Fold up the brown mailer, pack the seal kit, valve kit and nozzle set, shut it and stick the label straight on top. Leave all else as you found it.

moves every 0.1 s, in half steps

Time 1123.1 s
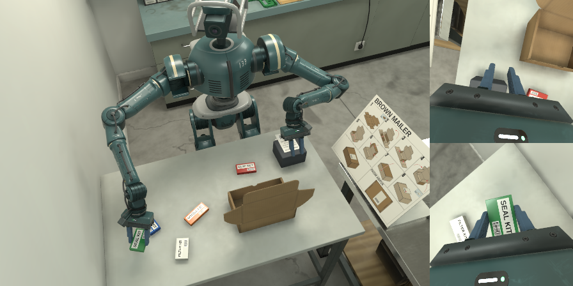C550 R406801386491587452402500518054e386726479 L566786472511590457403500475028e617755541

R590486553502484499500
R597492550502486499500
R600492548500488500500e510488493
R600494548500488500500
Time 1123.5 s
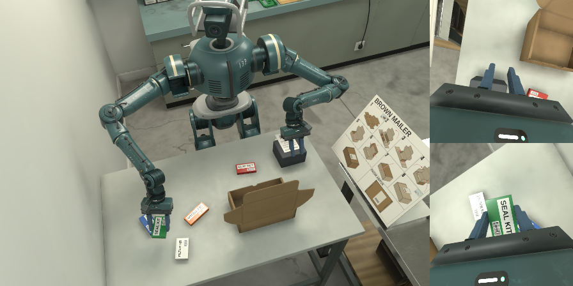C550 R426797397497587451400500506054e385724479 L566786472511590457403500475028e617755541

R599494549502488499500
R599496549501488497500
R599494549499488498500
R600494548500488500500
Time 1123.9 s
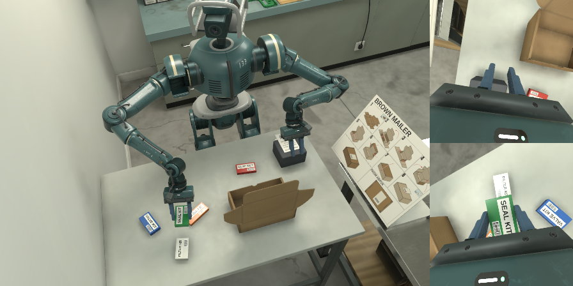C550 R447796407502587451400500497054e390723475 L566786472511590457403500475028e617755541

R600494543500490500500e547494465
R602496538500490500500e561492460
R604496533500492500500
R606496532502492499500
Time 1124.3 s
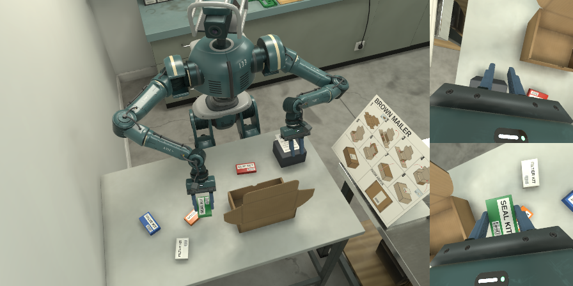C550 R471795417505587451401500489054e402722467 L567786472511590457403500475028e617756540

R607494529500494500500
R604496528500494500500
R607496529499492498500
R607494529499492498500
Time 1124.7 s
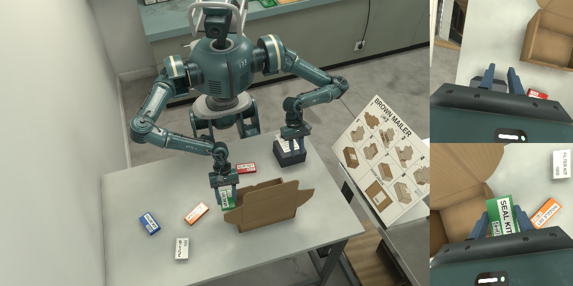C550 R491794422507587452401500485054e419724460 L567786472511590457403500475028e617756540

R607494529498492501500e592498483
R605494530500494500500e593498489
R605496530499494498500e594502495
R603498526499492498500
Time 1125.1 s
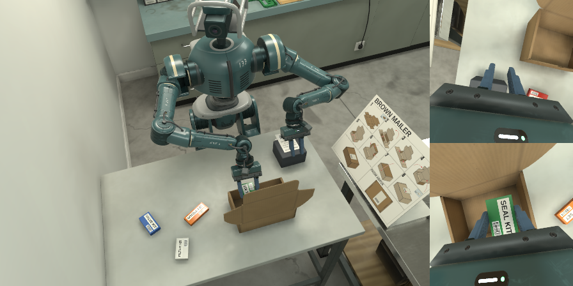C550 R517793429510587452402500479054e440724457 L567786472511590457403500475028e617755541

R597500518498492501500
R580514500
R561530478499498498500
R537556468
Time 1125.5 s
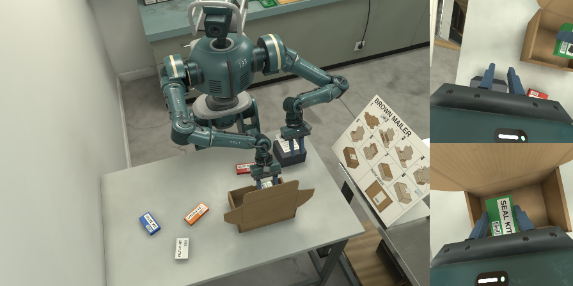C550 R534796430512587452403500476054e456728459 L567786472511590457403500475028e617755541

R517576467499498498500
R504586478
R501582488
R500568496
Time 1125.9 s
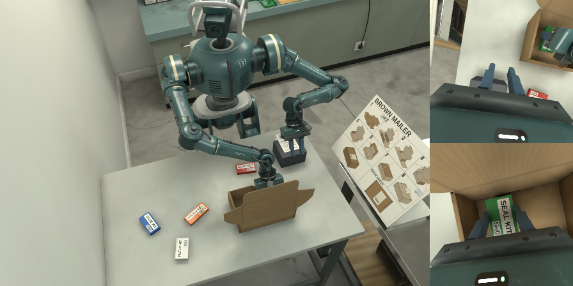C550 R537813425512587452403500475054e461738462 L566786472511590457403500475028e617755541

R499548498
R497526499
R497508499500500500514
hold
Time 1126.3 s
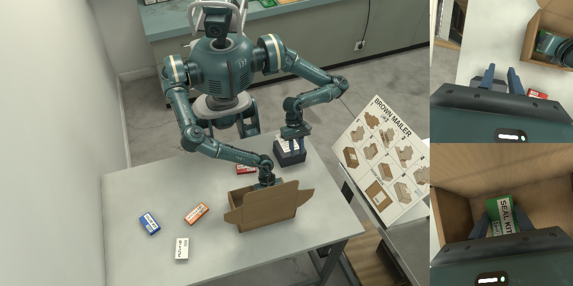C550 R537819425513587451403500475054e462743463 L566786472511590457403500475028e617755541

hold
hold
hold
hold
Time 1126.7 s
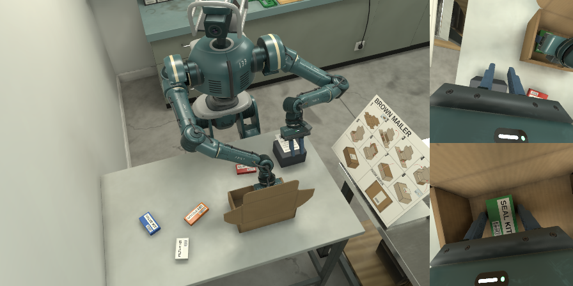C550 R537819425513587452403500475068e462743463 L567786472511590457403500475028e617755541

hold
hold
R501466502e496472493
R498430505
R496408513
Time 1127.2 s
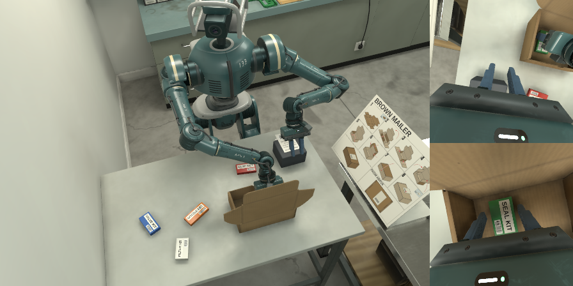C550 R537812425513586451403500475068e461737461 L567786472511590457403500475028e617755541

R493408526
R486416539
R477432547503502501510
R463458539505514497500
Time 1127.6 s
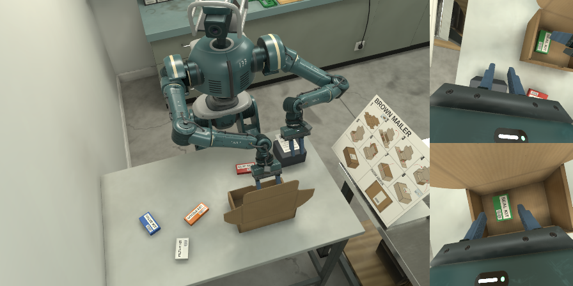C550 R534794433513587452403501475068e455727459 L567786472511590457403500475028e617755541

R453480522508526494500
R445496506512534492500
R441504494513536491500e457500495
R439508490515536490500
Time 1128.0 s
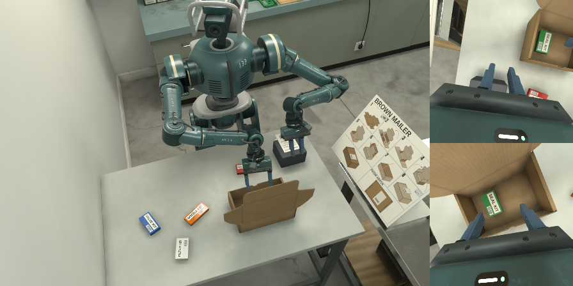C550 R524792435508589455400506494078e446726458 L567786472511590457403500475028e617755541

R438508493513534491500
R438508493514534493500
R439508490514536493500
R439508490513536491500
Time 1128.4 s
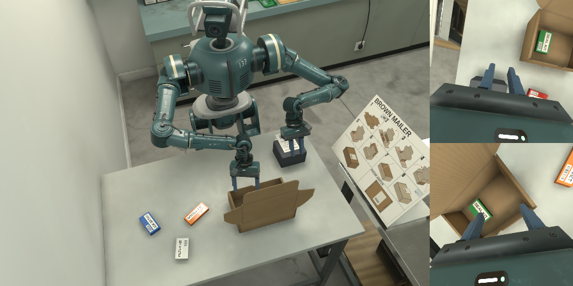C550 R509793433503593464404513525078e435727458 L566786472511590457403500475028e617755541

R440508492513536491500
R440508492513534491500
R440506492512534492500
R438506493511536495500
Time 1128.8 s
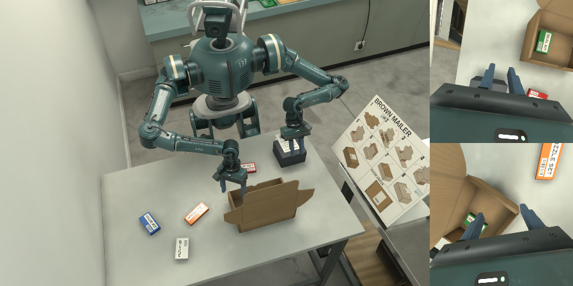C550 R496795432501596473415515550078e423730459 L567786472511590457403500475028e617755541

R437506491508538498500e460494509
R439506490507538501500e464492509
R439504490508538503500e465502511
R437506491510538502500e470506511
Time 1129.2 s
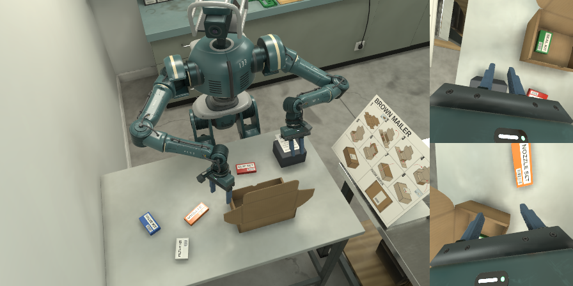C550 R485796430496598478430513570078e415729461 L567786472511590457403500475028e617755541

R437508491507538501500e468502512
R439506490507538501500
R437504491507538501500
R439504490507538501500
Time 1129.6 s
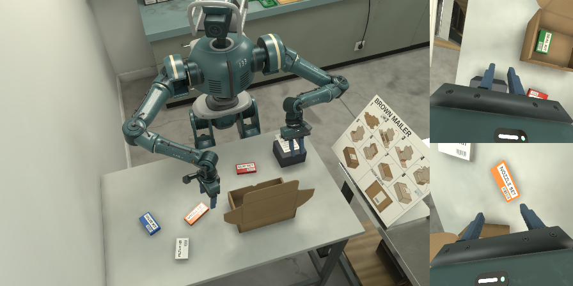C550 R472797428491599486452508587078e408730464 L567786472511590457403500475028e617755541

R440506492507538501500
R440506492509538500500
R438506493509538500500
R440504492507538501500
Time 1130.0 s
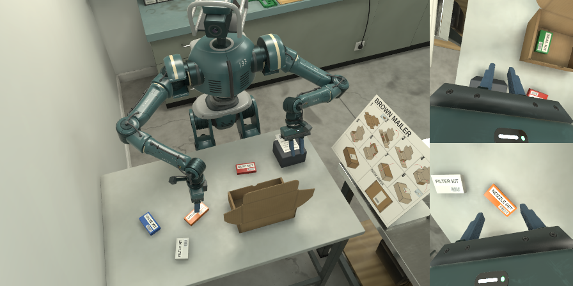C550 R457798426488599497482501598078e401731467 L567786472511590457403500475028e617755541

R440504492508536503500
R440504492508536503500
R440506492506538504500e479494513
R440506492505538506500
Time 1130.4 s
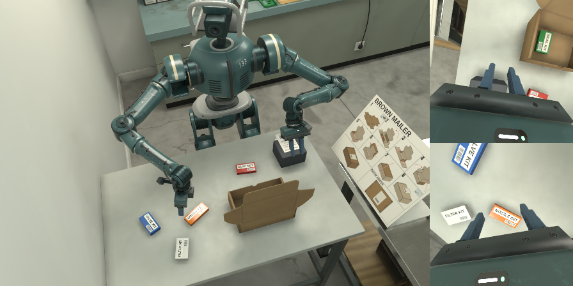C550 R444800425487599506510496599078e397731470 L566786472511590457403500475028e617755541

R437504491503536510500
R437506491504536512500
R437506491504536512500
R439506490504538512500
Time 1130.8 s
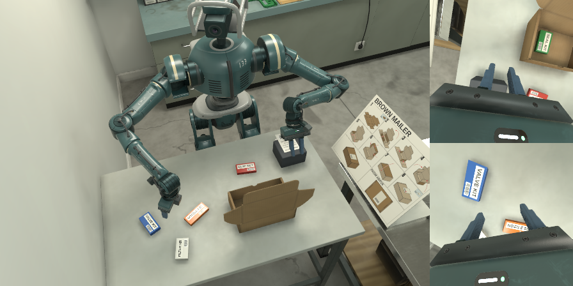C550 R431801423482597513537494593078e394731472 L567786472511590457403500475028e617755541

R440506492504538512500
R440506492504536512500
R440504492502536513500
R440504492502536513500
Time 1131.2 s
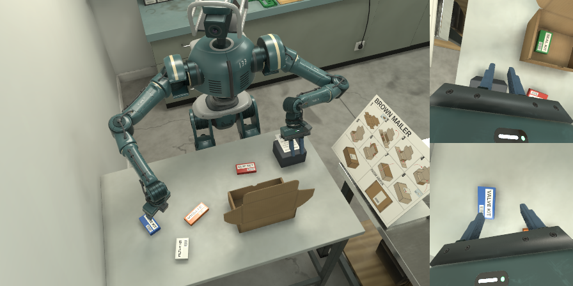C550 R418802421479595521561496579078e394732473 L566786472511590457403500475028e617755541

R440504492504534512500e507498492
R449504492504530512500
R461502493502526508500
R477502498502514504500
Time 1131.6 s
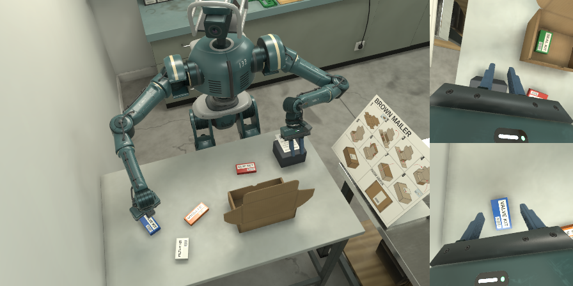C550 R407803420477593529578499563078e395732472 L567786472511590457403500475028e617755541

R491502500501504502500
hold
hold
R503526496
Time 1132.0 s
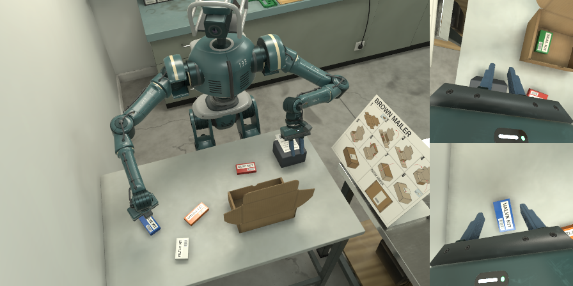C550 R406803420477593530579500561078e395732472 L567786472511590457403500475028e617755541

R503554496
R504566498
R502562499
R502550499
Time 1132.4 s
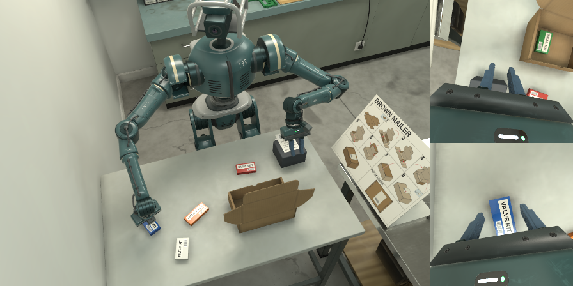C550 R406815419477593530579500561078e399738470 L566786472511590457403500475028e617755541

R500538500
R500520500
R500506500
hold
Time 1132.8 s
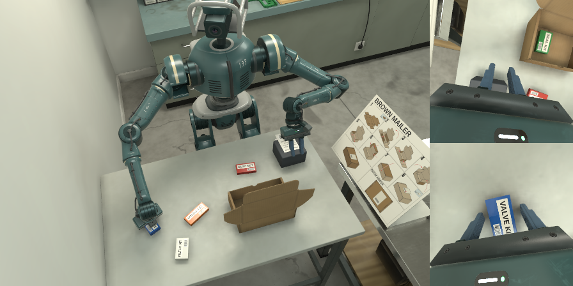C550 R406820419477593530579500561078e401741469 L566786472511590457403500475028e617755541

R500500500500502500497
hold
R500500500500500500497
hold
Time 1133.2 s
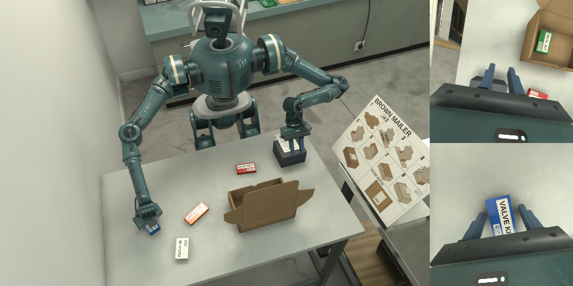C550 R406820419477593530579500561072e401741469 L566786472511590457403500475028e617755541

R500500500500500500497
hold
R500500500500500500497
hold
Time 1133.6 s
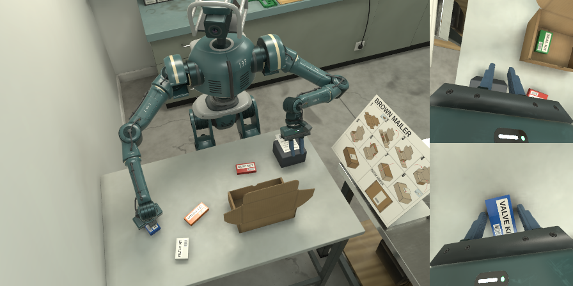C550 R406820419477593530579500561066e401741469 L567786472511590457403500475028e617755541

R500500500500500500497
hold
R500500500500500500497
hold
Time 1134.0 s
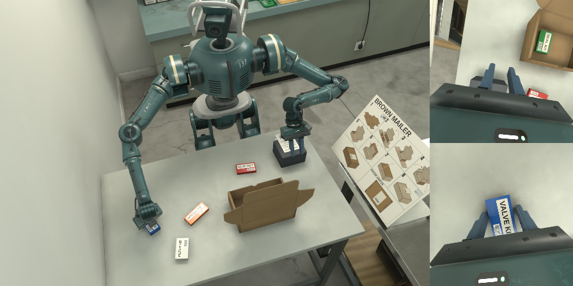C550 R406820419477593530579500561060e401741469 L567786472511590457403500475028e617755541

R500500500500500500497
hold
R500500500500500500497
hold
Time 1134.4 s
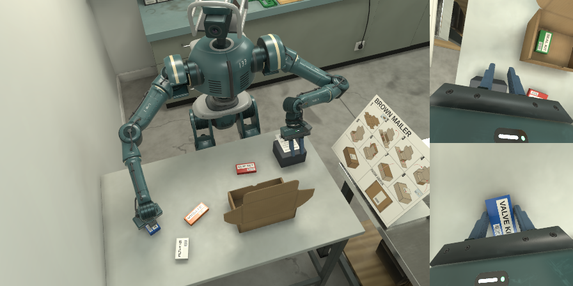C550 R406820419477593530579500561054e401741469 L567786472511590457403500475028e617755541

R500500500500500500497
hold
R500500500500500500497
hold
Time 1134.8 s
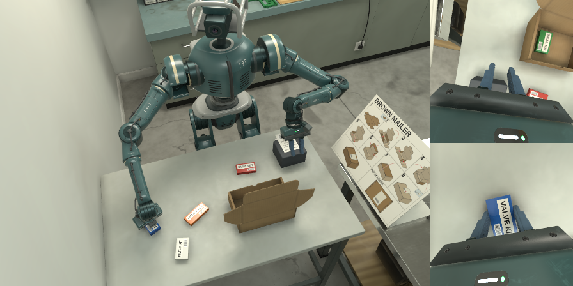C550 R406820419477593530579500561050e401741469 L567786472511590457403500475028e617755541

R500500500500500500497
hold
R500500500500500500497
R500500500500500500497
R500500500500500500497
R500500500500500500497
hold
R500494500
R500466500500500500497
R503436501500498500500
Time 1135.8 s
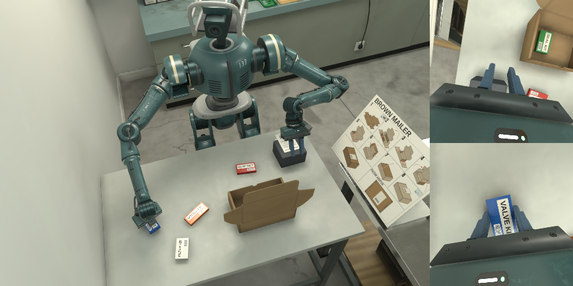C550 R406816419477593530579500561049e400740470 L566786472511590457403500475028e617755541

R513428503499492498500e477458507
R524438503499484494500
R537458506500474491500
R545478509499466489500
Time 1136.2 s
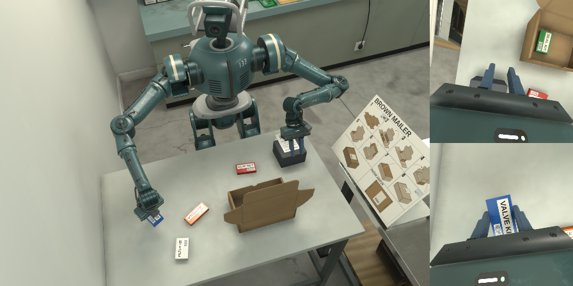C550 R411805420478594526572497570049e395733471 L566786472511590457403500475028e617755541

R550488511499464489500
R550490511498464487500
R553490511498462487500
R553490511498462487500
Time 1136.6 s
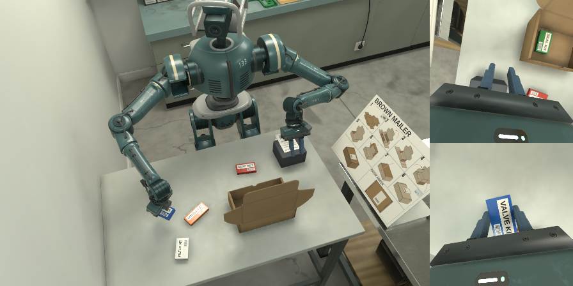C550 R423802423480596518546493588049e394732473 L566786472511590457403500475028e617755541

R552490510500462487500
R552490510500462487500
R555492511498462487500
R555492511498464487500e506494495
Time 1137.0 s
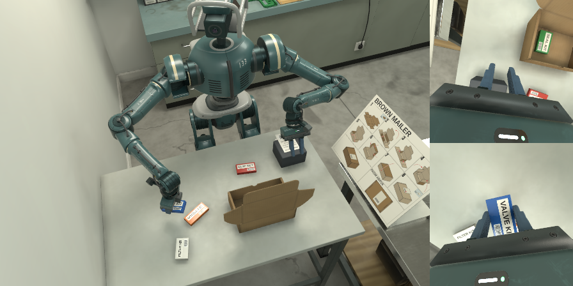C550 R435800425484598511519492598049e394731472 L567786472511590457403500475028e617755541

R553492511497464490500e506492495
R551492512497462495500e510494493
R552494510496460496500e512498492
R552496510494460496500e513500491
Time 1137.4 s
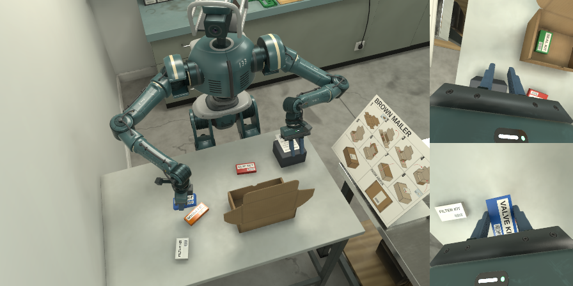C550 R446799427486599504490494599049e396730471 L567786472511590457403500475028e617755541

R552496510494462496500e515500490
R553496511496462496500e517498489
R552494510496462497500
R552496510495460498500
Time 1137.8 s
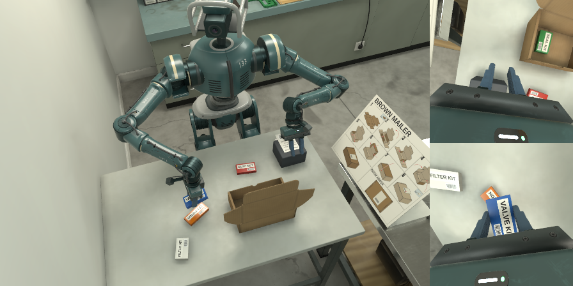C550 R456798429488599498466498594049e400730468 L566786472511590457403500475028e617755541

R553496511494460496500
R553496511494462496500
R553494511494462496500
R553494511494462496500
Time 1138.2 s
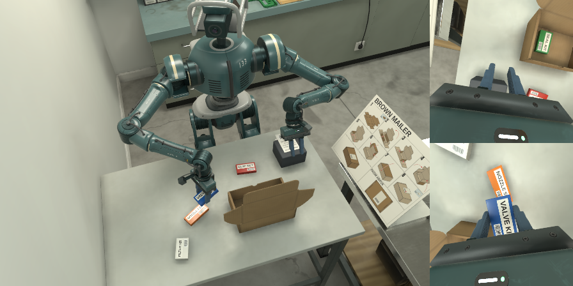C550 R467797431492599490440503580049e404730466 L566786472511590457403500475028e617755541

R553494511496462496500
R553496511495460498500
R554496509495462498500e531496486
R555494506495462498500e531492486
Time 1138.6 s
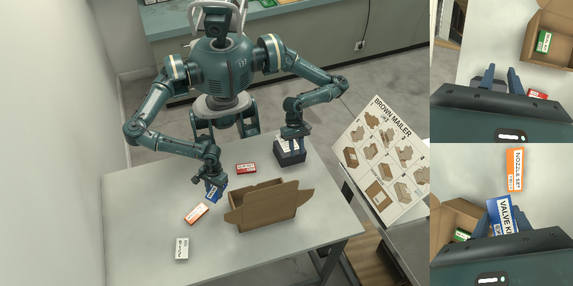C550 R480796434498599484418508556049e409730464 L566786472511590457403500475028e617755541

R554494504492462502500
R553494502489462505500
R555494499489462505500
R555494497489462505500
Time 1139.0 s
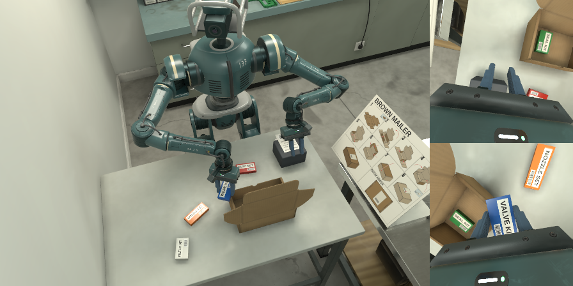C550 R491794434500597476405508530049e418729460 L567786472511590457403500475028e617755541

R555494499489464505500
R555494499489462505500
R554494500489462505500
R553492498489464505500
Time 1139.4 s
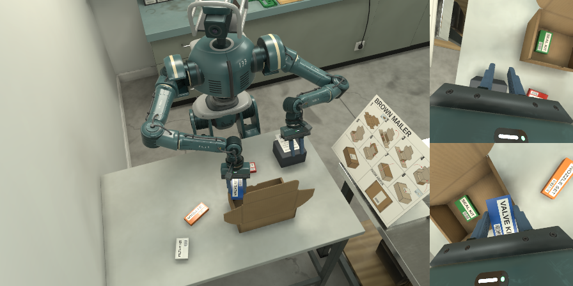C550 R503793434504595469400505502049e427728458 L567786472511590457403500475028e617755541

R555494497489464505500
R555498494489464505500e545488495
R548510480491470505500e541496497
R541524466495478503500
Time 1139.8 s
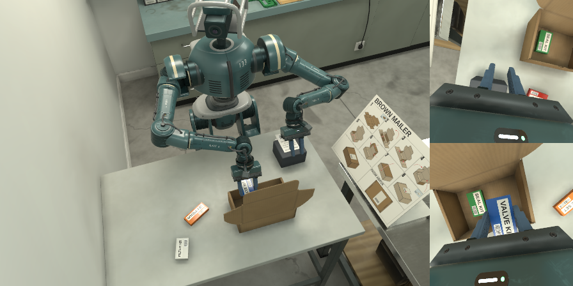C550 R513793432508593464402500480049e436727457 L567786472511590457403500475028e617756540

R527552460497488499500
R517576462
R506588477
R502588490500500500500
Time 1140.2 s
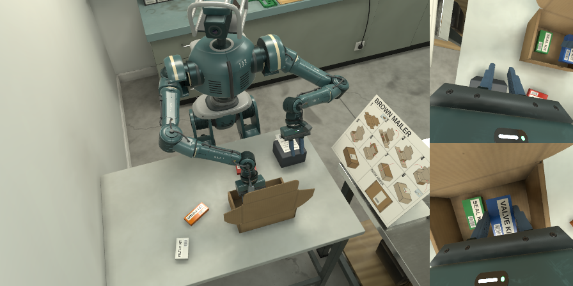C550 R517808424509593464403500475049e442735458 L566786472511590457403500475028e617756540

R501574497
R499552498
R500526500
R500508500500500500514
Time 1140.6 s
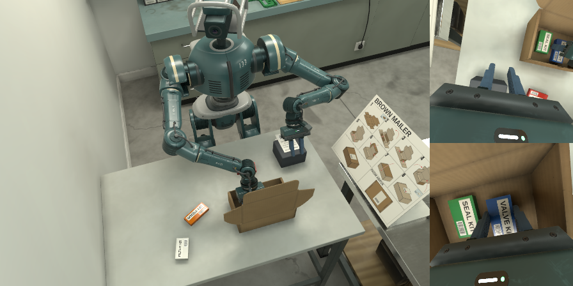C550 R517819424509593464403500475049e444742459 L566786472511590457403500475028e617756540

hold
hold
hold
hold
hold
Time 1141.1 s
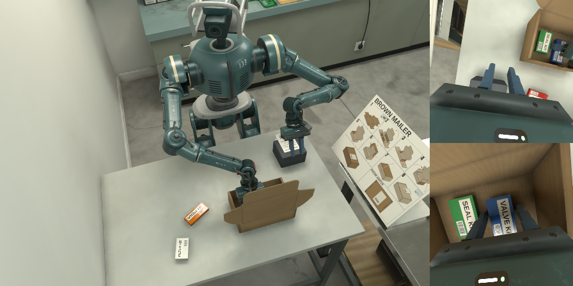C550 R517820424509593464403500475063e444742459 L566786472511590457403500475028e617756540

R499466503
R498432505
R497410513e482446491
R494410523e479444493
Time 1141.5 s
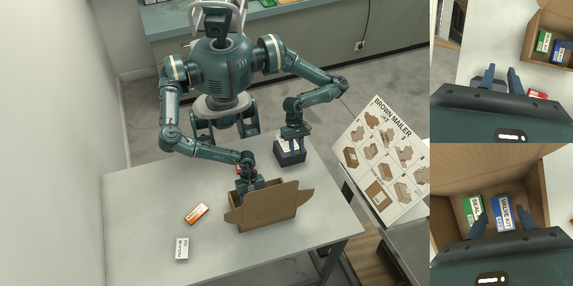C550 R517805426509593464403500475063e442735458 L566786472511590457403500475028e617755541

R487416536e475450495
R476432546500504500510
R463456537502514499500
R448480522504524500500
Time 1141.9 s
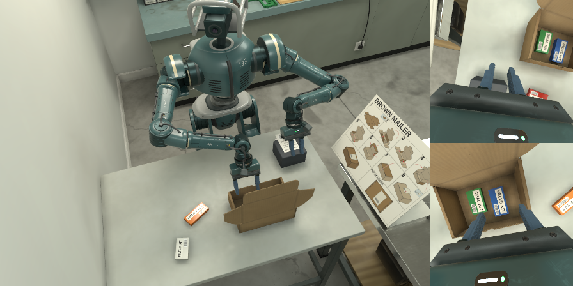C550 R511792434508593464402501481073e435727457 L567786472511590457403500475028e617755541

R437500503505532502500
R428510490504536500500
R425516484504538500500
R425516484503538501500
